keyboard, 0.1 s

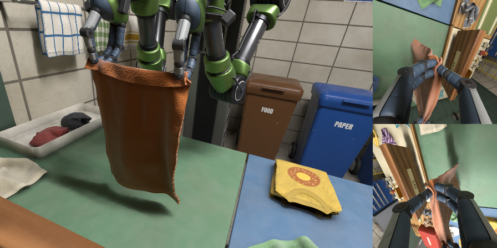R -186 83 484, -18 93 -33, 44 37 82, 4, tips 0 -13 146, 12 8 147, -12 9 147. L -4 85 415, -10 93 -37, -23 -38 -90, 0, tips 0 11 146, 12 -5 147, -12 -8 146. Base. Camera 1273, 4 43 90, 100 -8 0

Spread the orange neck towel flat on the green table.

R> x4 L> x1
